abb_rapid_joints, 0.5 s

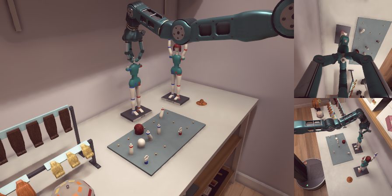R joints 0 73 40 -14 -77 -159, 731 -29 323, -3 1 -100, -92 38 3, 9, tips 0 -12 151, 11 7 151, -12 7 151. Torso joints 677. Base. Camera -10 674 596, 61 -66 -44, -74 -67 -2
MoveAbsJ [0.4,73.2,39.7,-13.8,-77.0,-159.1], vmax, fine, tool0;
g_MoveTo 8.8;
Set_thumb [0.0,-11.6,151.2];
Set_index [11.4,6.6,151.2];
Set_middle [-11.5,6.7,151.2];
Set_torso [676.8];
Set_base [0.0,0.0,0.0];

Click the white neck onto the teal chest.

MoveAbsJ [0.4,72.6,39.3,-13.9,-76.1,-158.8], vmax, fine, tool0;
g_MoveTo 8.6;
Set_thumb [0.0,6.2,140.8];
Set_index [-13.5,-8.3,132.3];
Set_middle [12.6,-7.1,134.0];
